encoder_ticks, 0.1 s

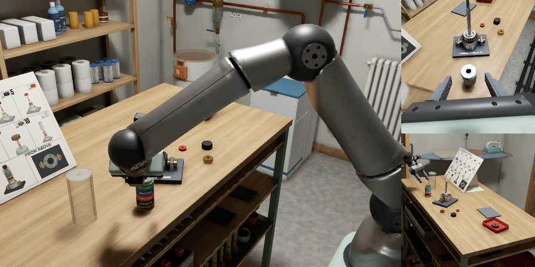R joints -22 32 19 95 -59 72 -58, 572 191 124, 42 -57 -71, -81 -58 0, 72. Torso joints 464. Camera 14 778 651, 49 -74 -46, -82 -57 3
1795,2414,2261,3125,1372,2866,1387,72,464

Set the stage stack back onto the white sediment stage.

1800,2415,2261,3132,1370,2853,1385,72,463
